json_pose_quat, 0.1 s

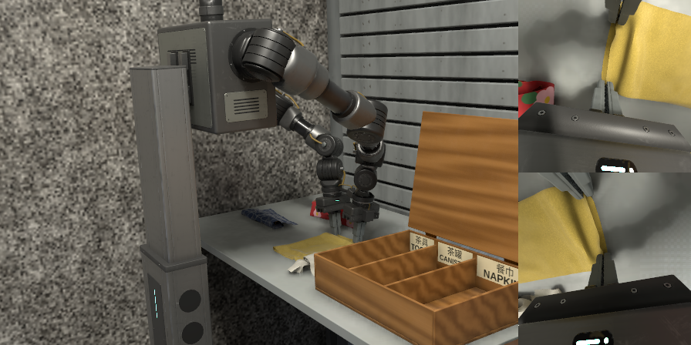R 496 -19 15, -8 13 -99, 100 1 -8, 2. L 489 86 17, 0 -12 -99, -100 -1 0, 3. Base. Camera -636 -1492 639, 46 86 -21, 87 -48 -6
{"right": {"position": [0.496, -0.019, 0.015], "rotation": [0.073, -0.702, -0.708, -0.020], "gripper": 0.002}, "left": {"position": [0.489, 0.086, 0.017], "rotation": [0.041, 0.709, -0.702, 0.042], "gripper": 0.003}, "base": [0.000, 0.000, 0.000]}

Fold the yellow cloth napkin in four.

{"right": {"position": [0.494, -0.019, 0.012], "rotation": [0.074, -0.702, -0.708, -0.019], "gripper": 0.000}, "left": {"position": [0.488, 0.087, 0.014], "rotation": [0.041, 0.709, -0.703, 0.041], "gripper": 0.000}}
